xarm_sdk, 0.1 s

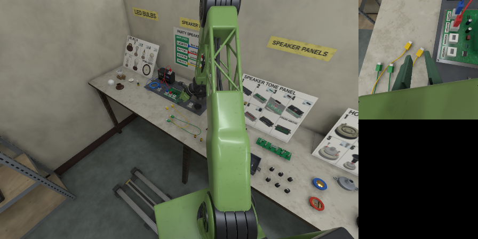R 837 -52 62, 36 58 -73, 84 -54 0, 29. Base. Camera 16 171 785, 65 -20 -74, -29 -96 0
arm.set_servo_cartesian([836.8, -51.7, 61.9, -179.7, -43.2, 57.4])
arm.set_gripper_position(237)
base.move(0.0, 0.0, 0.0)

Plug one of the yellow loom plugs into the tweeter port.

arm.set_servo_cartesian([833.2, -49.2, 62.9, -180.3, -43.4, 49.3])
base.move(0.0, -0.2, 0.0)
